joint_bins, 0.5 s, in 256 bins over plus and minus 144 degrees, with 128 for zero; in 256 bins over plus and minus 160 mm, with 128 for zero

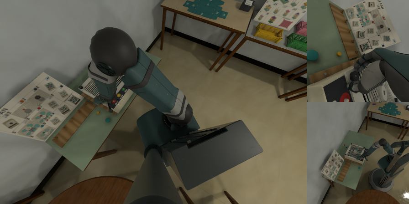R joints -50 32 127 -19 -21, 372 378 873, 20 -8 -98, 40 92 0, 39, tips 16 20 124, 24 74 125, 7 74 125. Torso joints 647. Base. Camera -8 152 1573, 34 -13 -93, -37 -93 0

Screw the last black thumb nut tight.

128 128 129 126 123 100 128 129 128 128 126 128 128 126 128 128 128 128 128
